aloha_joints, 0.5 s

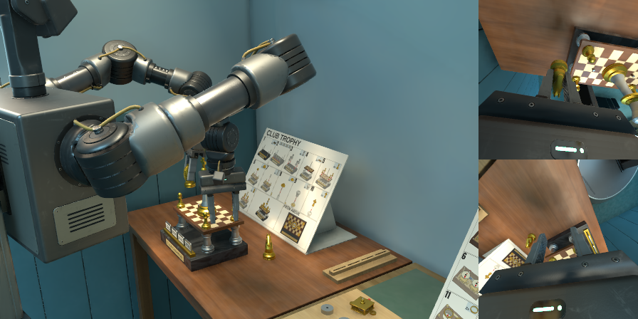R joints 111 15 -116 121 -63 7 136, 430 -120 172, 0 0 -100, -84 54 0, 47. L joints 107 11 -125 76 -73 32 -48, 566 188 177, -20 7 -98, -33 -94 0, 20. Torso joints 734. Base. Camera -320 -974 674, 66 69 -30, 71 -70 -4
[1.874, 0.189, -2.184, 1.327, -1.274, 0.567, -0.844, 0.18, 1.934, 0.268, -2.022, 2.113, -1.098, 0.127, 2.369, 0.43, 0.734, 0.000, 0.000, 0.000]

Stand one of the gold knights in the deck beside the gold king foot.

[1.874, 0.253, -2.042, 1.444, -1.243, 0.551, -0.105, 0.00, 1.935, 0.269, -2.021, 2.113, -1.098, 0.128, 2.370, 0.43, 0.734, 0.000, 0.000, 0.000]
